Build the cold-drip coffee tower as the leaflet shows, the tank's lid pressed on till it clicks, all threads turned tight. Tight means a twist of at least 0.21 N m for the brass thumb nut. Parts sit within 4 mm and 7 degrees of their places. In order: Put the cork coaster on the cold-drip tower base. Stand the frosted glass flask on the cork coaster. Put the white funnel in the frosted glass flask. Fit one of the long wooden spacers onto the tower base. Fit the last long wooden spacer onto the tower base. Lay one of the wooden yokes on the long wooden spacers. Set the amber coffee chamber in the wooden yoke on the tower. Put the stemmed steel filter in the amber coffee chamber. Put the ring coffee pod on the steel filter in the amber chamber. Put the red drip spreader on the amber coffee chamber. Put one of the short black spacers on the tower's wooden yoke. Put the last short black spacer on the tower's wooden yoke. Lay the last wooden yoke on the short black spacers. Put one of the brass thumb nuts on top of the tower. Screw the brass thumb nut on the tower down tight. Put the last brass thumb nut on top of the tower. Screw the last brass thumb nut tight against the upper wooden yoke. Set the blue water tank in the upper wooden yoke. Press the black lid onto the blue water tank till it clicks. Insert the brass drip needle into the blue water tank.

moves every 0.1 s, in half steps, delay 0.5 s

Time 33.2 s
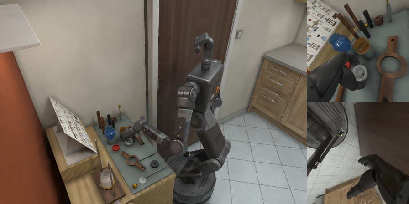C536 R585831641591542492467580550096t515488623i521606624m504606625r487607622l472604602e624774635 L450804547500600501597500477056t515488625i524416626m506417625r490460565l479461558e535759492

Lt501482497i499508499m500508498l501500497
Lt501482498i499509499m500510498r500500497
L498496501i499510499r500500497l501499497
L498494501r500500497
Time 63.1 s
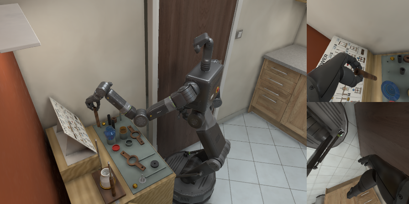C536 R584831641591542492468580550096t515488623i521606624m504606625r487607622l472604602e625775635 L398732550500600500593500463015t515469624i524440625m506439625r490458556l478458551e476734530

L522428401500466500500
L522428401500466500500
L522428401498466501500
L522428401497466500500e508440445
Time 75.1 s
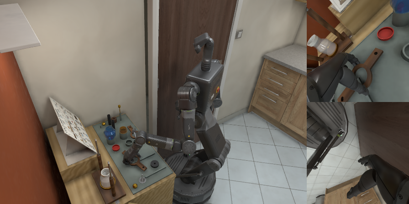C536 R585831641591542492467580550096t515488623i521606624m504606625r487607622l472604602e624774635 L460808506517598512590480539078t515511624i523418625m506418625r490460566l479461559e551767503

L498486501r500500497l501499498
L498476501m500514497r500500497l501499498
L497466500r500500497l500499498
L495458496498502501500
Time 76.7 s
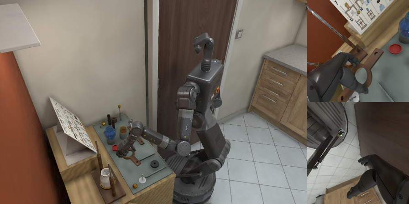C536 R585831641591542492467580550096t515488623i521606624m504606625r487607622l472604602e624774635 L452775494513599508593485533074t516507624i524419625m506417625r490458556l478458551e538759491

L464390452497508507500
L461394452496508508500
L455404451496508508500
L451420452495508506500
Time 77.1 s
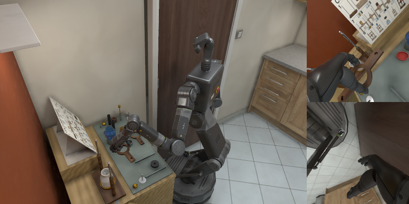C536 R585831641591542492467580550096t515488623i521606624m504606625r487607622l472604602e624774635 L446753484510599506595489528074t516507624i524419625m506417625r490457556l478458551e527749483

L444450456496508505500
L444482463496508505500e484454487
L454512474497508507500
L468526483
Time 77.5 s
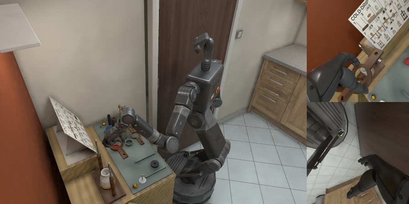C536 R585831641591542492467580550096t515488623i521606624m504606625r487607622l472604602e624774635 L440732474506600504597494523074t516507624i524419625m506417625r490457556l478458551e516736477

L483524493498502504500
L493512500
hold
hold
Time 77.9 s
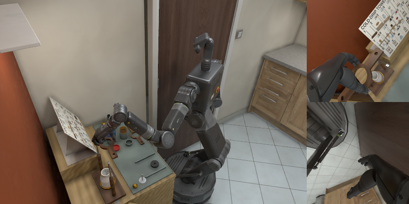C536 R585831641591542492467580550096t515488623i521606624m504606625r487607622l472604602e624774635 L430722465503600501598497517074t516507624i524419625m506417625r490457556l478458551e510724474

L500498503
hold
hold
L492498503502496496500t501472503i498512499
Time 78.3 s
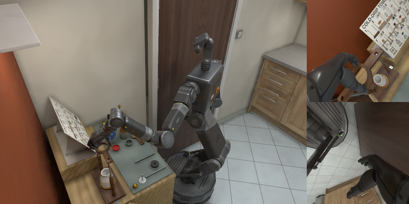C536 R585831641591542492467580550096t515488623i521606624m504606625r487607622l472604602e625774635 L425726462500600500599500515074t516507624i524419625m506417625r490457556l478458551e510724474

L485500503504494492500
L484506502503492493500
L490516503502494496500
L495526503
L500534503
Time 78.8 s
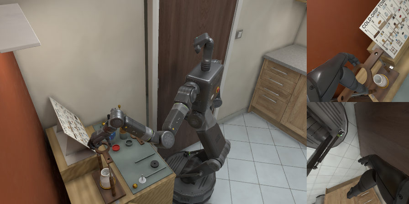C536 R585831641591542492467580550096t515488623i521606624m504606625r487607622l472604602e625774635 L425726462500600500599500515074t516507624i524419625m506417625r490457556l478458551e510724474

L500544503
L500556503
L498572504
L500586503
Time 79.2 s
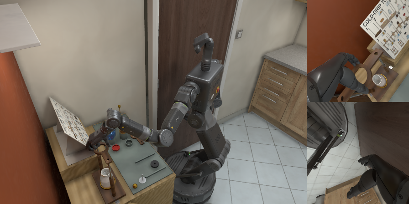C536 R585831641591542492467580550096t515488623i521606624m504606625r487607622l472604602e625774635 L423729462504600502598496520074t516507625i523418625m506417625r490457556l478458551e508721474

L500594503499500498500t500473502
L500590503
L500576503
L500558503
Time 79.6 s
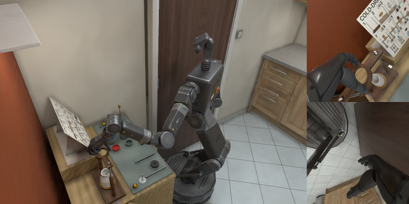C536 R585831641590542492467580550096t515488623i521606624m504606625r487607622l472604602e625774635 L423738462504600503598496520074t516507625i523418625m506417625r490457556l478458551e510727475

L500540503
L500524503
L500510503
hold
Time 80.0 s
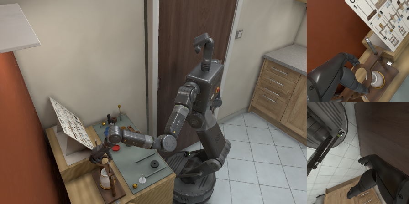C536 R585831641591542492467580550096t515488623i521606624m504606625r487607622l472604602e625774635 L423756462505600502598495519074t515507624i523419625m506417625r490457556l478458551e514735478

hold
hold
L500498503t500480503i499509500m500510499
Lt500493502i500503500m500503500
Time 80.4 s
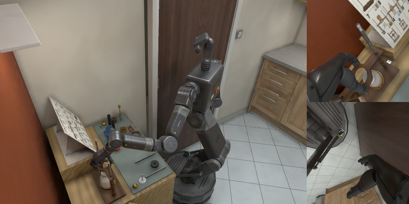C536 R585831641591542492467580550096t515488623i521606624m504606625r487607622l472604602e625774635 L423764462504600502598495519074t515507624i523419625m506417625r490457556l478458551e516739479

Lt500501500i500499500m500499500
L500496503t500501500
L500486503t500501500i500498500m500498500
L501474504t500501500i500498500m500498500
L502456506500502500500t500503499i500493500m500493500r500501501l500501501e499480488
L509448509500506500500t500496501m500495500r500503511l501503508
L530454521500512500500t500490501
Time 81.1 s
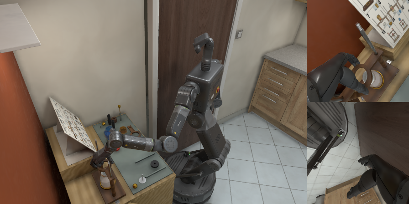C536 R585831641591542492467580550096t515488623i521606624m504606625r487607622l472604602e624774635 L423764462504600502598495520077t515509624i524418626m506417625r490457556l478458551e516739480

L548472537500518500500t500487501
L559490556501524502500t500497501i500501500m500502500r500500502
L556502571501528502500t500492501i500506500m500506499r500500498l500500499
L539516593500530500500t500499499i500499500m500499500r501500500l500500501
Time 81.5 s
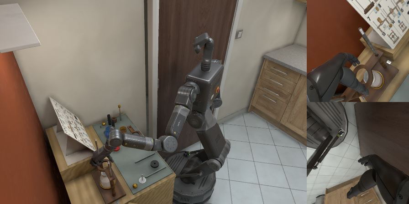C536 R585831641591542492467580550096t515488623i521606624m504606625r487607622l472604602e624774635 L423760462504600502598495519082t515510624i524414626m506413625r490457556l478458551e516738479

L518522608500530500500t500501499l500500501
L505526621500532500500t500502499r500500501
L503526621501532502500t500499500i500501500m500501500
L504528623501532502500t500490500i500506500m500506499r499500498l501499498
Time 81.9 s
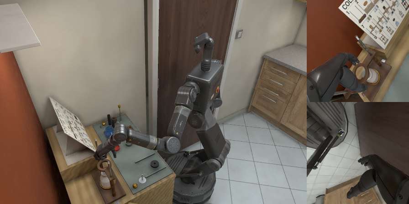C536 R585831641591542492467580550096t515488623i521606624m504606625r487607622l472604602e624774635 L431754468504600502600496508075t515500625i524410625m506410625r490460566l479461559e521740478

L505528621501532502500t500500499i500499500m500499500r499500500l501500500
L504526623501532502500t500501499i500498500r500500501
L504526623501532502500
L503528621501532502500m500499500
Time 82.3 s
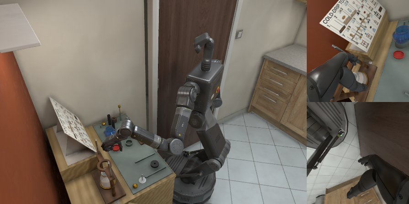C536 R585831641591542492467580550096t515488623i521606624m504606625r487607622l472604602e624774635 L436758487503600501599497488075t515499625i524410626m506410625r491460566l478461560e525746481

L503528621501532502500
L503528621501534502500
L505526621501532502500
L505526621501532502500
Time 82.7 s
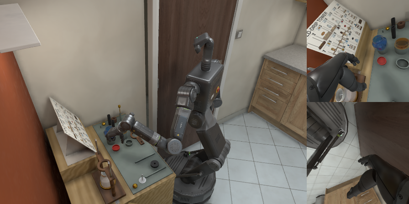C536 R585831641591542492467580550096t515488623i521606624m504606625r487607622l472604602e624774635 L437763510502600500594498467071t515496624i524411626m506410625r490460566l479461560e524749484

L504528620501532502500
L502528614501530502500
L502530599501526502500
L502534572501520502500
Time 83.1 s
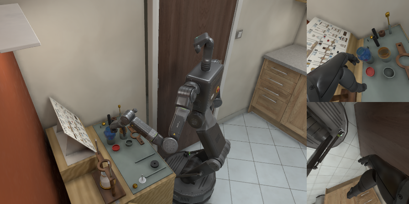C536 R585831641591542492467580550096t515488623i521606624m504606625r487607622l472604602e624774635 L437769533502600500585499447072t515497624i524410626m506409625r490460566l479461560e519751489

L501536543501514502500
L501526519
L500514507500502500500
hold
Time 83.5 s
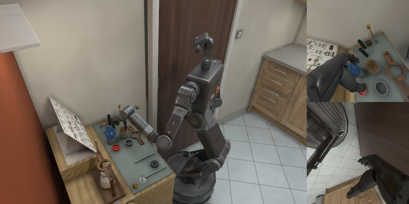C536 R585831641591542492467580550096t515488623i521606624m504606625r487607622l472604602e624774635 L438775556501600500572499430072t515497624i524410626m506409625r490460566l479461560e512753496

hold
hold
L500508500t500495500i500504500m500505500
L499520498t500492501i500502500m500503500r500500499l500500499
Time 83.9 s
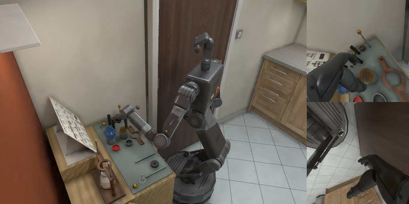C536 R585831641591542492467580550096t515488623i521606624m504606625r487607622l472604602e624774635 L438781566500600500564500423072t515497624i524410626m506409625r490460566l479461560e510756501

L499538498t500496500
L500546500t500497500i500501500m500501500
L501544502t500492500i500505500m500505500r500500498l500500499
L501532502t500498500i500502500m500503500r500500501l500500501
L500516503t500494500i500506500m500507500r500500501l500500501
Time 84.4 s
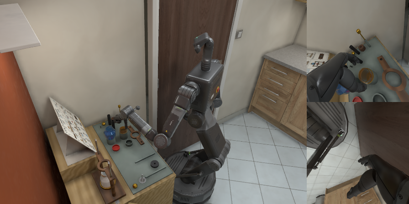C536 R585831641591542492467580550096t515488623i521606624m504606625r487607622l472604602e624774635 L438782566500600500564500423071t515496624i524411626m506410625r490460566l479461560e510756501

L498506501t500491500i500510500m500511500
L498502501t500490500i500512500m500512500
Lt500502500m500499500
Lt500492499i499502500m500503499r500500499l501500499
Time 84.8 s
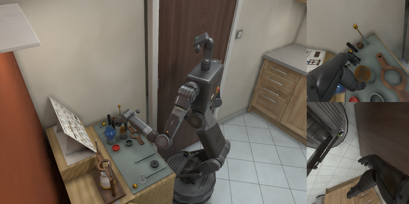C536 R585831641591542492467580550096t515488623i521606624m504606625r487607622l472604602e624774635 L438790566500600500564500423060t515489624i524414626m506414625r490460565l479461559e513758501

Lt501483497i499504499m500506498r500500497l501500497
Lt502476495i499508498m500510497
Lr500500497l501500497
Lt501477495i499512498m500512497r500500497l501500497
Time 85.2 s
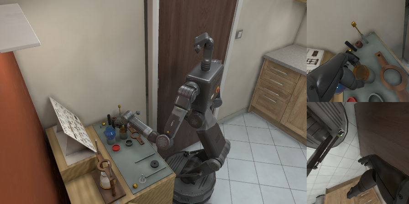C536 R585831641591542492467580550096t515488623i521606624m504606625r487607622l472604602e624774635 L438792566500600500564500423048t515485625i524422626m506422626r490460566l478461560e513758502

Lm500513497
L501498504r500500497l500500498
L500494503r500500497l500500498
L500484503
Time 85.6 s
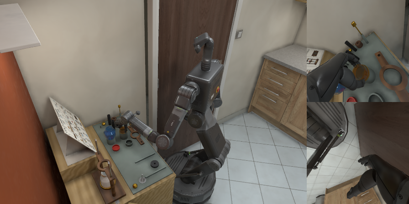C536 R585831641591542492467580550096t515488623i521606624m504606625r487607622l472604602e624774635 L438792566500600500564500423047t515484624i524422626m506421625r490460564l479461557e514758502

L500470503r500499498l500499498
L500448503
L500428503e478486496
L500422503t502478495r499499499l500499499e474484499
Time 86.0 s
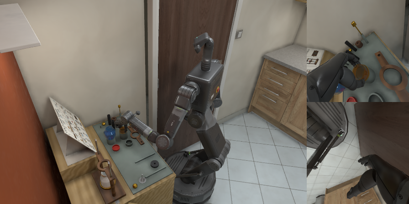C536 R585831641591542492467580550096t515488623i521606624m504606625r487607622l472604602e624774635 L438793566500600500564500423047t515483624i524422625m506421625r490460560l479461555e514758502

L498432501
L499450496500496500500
L500468486500492497500r500498499l500499499
L500472463499486498500
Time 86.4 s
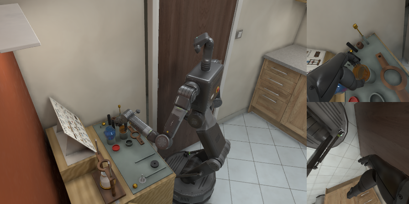C536 R585831641591542492467580550096t515488623i521606624m504606625r487607622l472604602e624774635 L438788566500600500564500423047t515483624i524422625m506422625r491460558l479460552e512757501

L499468437500480500500
L500462414500474500500
L498458398500470500500
L498454391499466498500
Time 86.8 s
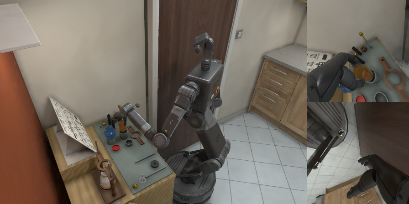C536 R585831641591542492467580550096t515488623i521606624m504606625r487607622l472604602e624774635 L438775565500600500565500424047t515483624i524422625m506422625r490459557l478459551e508754500

L499454388499466498500e534490466
L498454386498466501500
L498456386498464501500
L498456386497464500500
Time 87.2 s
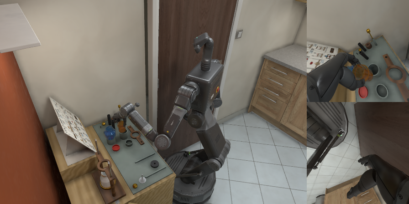C536 R585831641591542492467580550096t515488623i521606624m504606625r487607622l472604602e624774635 L438769554500600500574500432047t515483624i524422625m506422625r490457556l478458551e511752494

L498456386499464498500
L498456386499466498500
L498456386499466498500
L496456387497464500500
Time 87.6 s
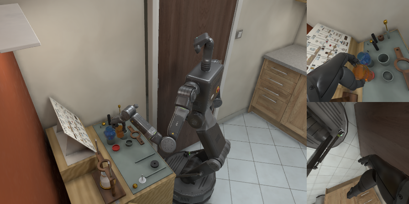C536 R585831641591542492467580550096t515488623i521606624m504606625r487607622l472604602e624774635 L438760532500600501587500450047t515483624i524422625m506422625r490457556l478458551e518749487

L496456387497464500500t503477495i498512498
L493456387497464500500
L489458388500464500500
L479462395500464500500
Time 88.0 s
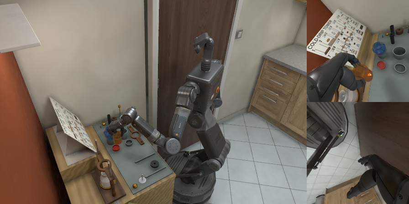C536 R585831641591542492467580550096t515488623i521606624m504606625r487607622l472604602e624774635 L438752509500600501596500473047t515483624i524422625m506422625r490457556l478458551e522747483

L469468404498464501500
L457480425497470500500
L447494447497474500500
L454514469497480500500t501478495m500512497
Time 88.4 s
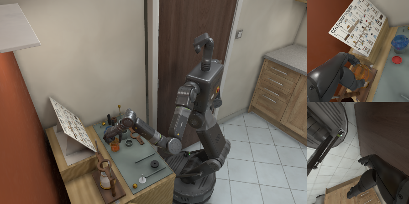C536 R585831641591542492467580550096t515488623i521606624m504606625r487607622l472604602e624774635 L438744486500600500600500496047t516483624i524422625m506422625r490457556l478458551e522743480

L466524483498486501500
L482524496
L493512500
hold
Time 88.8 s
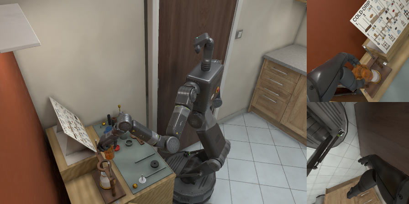C536 R585831641591542492467580550096t515488623i521606624m504606625r487607622l472604602e624774635 L432738467500600501598500519047t517483624i524422625m506422625r490457556l478458551e517736477

hold
hold
L500506503500498500500
L501516502
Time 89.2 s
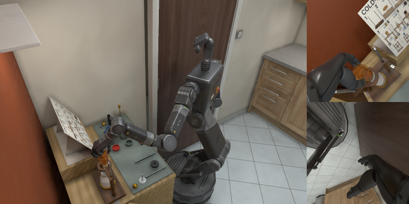C536 R585831641591542492467580550096t515488623i521606624m504606625r487607622l472604602e625774635 L425742462500600500596500529047t516484624i524422625m506422625r490457556l478458551e514734477

L501526502t500477495
L501530502
L500538503
L500544503
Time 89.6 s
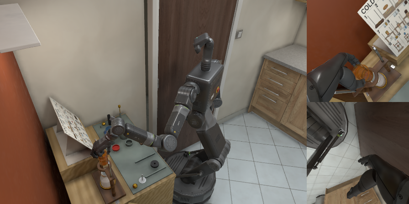C536 R585831641591542492467580550096t515488623i521606624m504606625r487607622l472604602e625774635 L425743462500600500596500529047t516484624i524422625m506422625r490457556l478458551e514734477

L498546504
L498544504
L500536503
L500524503e510506500
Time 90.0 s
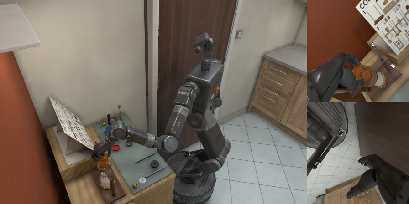C536 R585831641591542492467580550096t515488623i521606624m504606625r487607622l472604602e625774635 L426748461500600500595500530047t515483624i524422625m506422625r490457556l478458551e516737478

L501512504
hold
hold
L500498503t501489499i499506500m500506499
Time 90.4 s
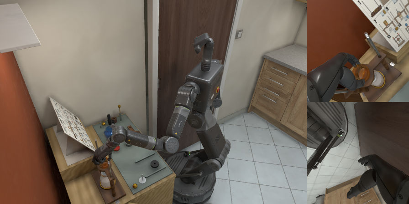C536 R585831641591542492467580550096t515488623i521606624m504606625r487607622l472604602e625774635 L425757462500600500595500530047t515483624i524422625m506422625r490457556l478458551e518741480

Lt501500500i500501500m500501500
L498496501t500501500i500499500m500499500
Lt500501500i500498500m500498500
L500488503t500501500i500497500m500498500
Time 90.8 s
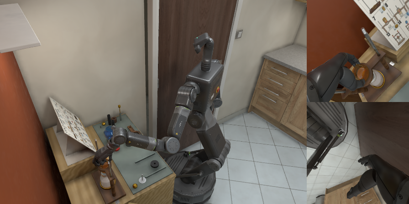C536 R585831641591542492467580550096t515488623i521606624m504606625r487607622l472604602e625774635 L425760462500600500595500530048t515484624i524422626m506422625r490457556l478458551e519742480

L500474503t500502500i500497500m500497500
L500454503t500508500i500492500m500492500r500500503l500501503
L500442503i500494500m500494500r500501504
L500446503r500502507l501502506
L498460504l501501503
L499478506r500499503
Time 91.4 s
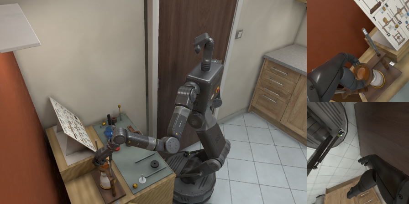C536 R585831641591542492467580550096t515488623i521606624m504606625r487607622l472604602e624774635 L425759462500600500595500530052t515486624i524419626m506419625r490457556l478458551e519741480

Lr500500502l500500502
Lr500500502
hold
Lr500501501l500500502
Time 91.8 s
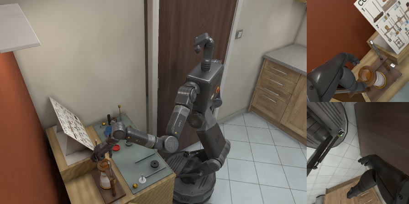C536 R585831641591542492467580550096t515488623i521606624m504606625r487607622l472604602e624774635 L425749462500600500595500530066t515494624i524413626m506413625r490459562l478460555e517738478

Li499499500
Lt500504501i498494501m499512496
Lt500510500i495488500m498534480
Lt500515499i494485498m499539462
Lt500513498i494488497m501528459r500500501
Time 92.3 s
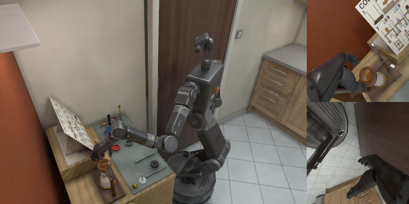C536 R585831641591542492467580550096t515488623i521606624m504606625r487607622l472604602e624774635 L425747462500600500595500530067t515494624i524413626m506413625r490459565l478460558e516736478

Li496493498
hold
Li499500500m501501494
Lt500501500m500500496
hold
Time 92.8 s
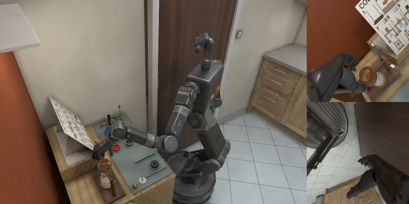C536 R585831641591542492467580550096t515488623i521606624m504606625r487607622l472604602e625774635 L425747462500600500595500530066t515504625i519401625m505446605r490460565l478460559e516737478

hold
hold
L500498503
hold
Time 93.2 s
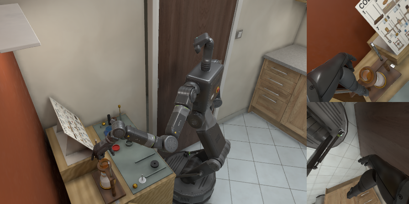C536 R585831641591542492467580550096t515488623i521606624m504606625r487607622l472604602e625774635 L425747462500600500595500530071t515512623i515394623m506457577r490460566l478460559e516737478

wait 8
L500496503i500502501
L500490503t500494502i500512502
L502482503499498498500t500489502i500517502
L514480512499496498500t500489501
L531484522500494500500t500489500i500510500
L549496531500494500500t500491499i500510499
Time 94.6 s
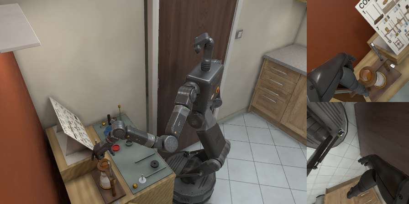C536 R585831641591542492467580550096t515488623i521606624m504606625r487607622l472604602e624774635 L425747462500600500595500530072t515512623i515395624m506457575r490460566l478460559e516737478

L563508534500492500500t500490500i500510500
L577532529500490500500t500489500i500511500
L587554522500488500500t500489500i500512500
L591572514499488498500t500490500i500512500
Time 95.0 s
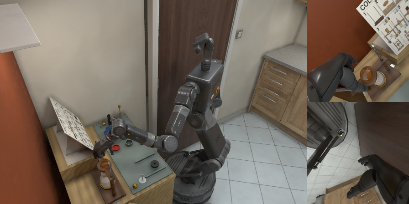C536 R585831641591542492467580550096t515488623i521606624m504606625r487607622l472604602e624774635 L427745463500600500595500532052t515501625i515411626m506457575r490460566l478460559e516736477

L589578508499488498500t500491500i500512500
L587582504502488499500t500490500i500505500e601552538
L584582504502490499500t500489500i500506500
L583584502499490498500t500489500
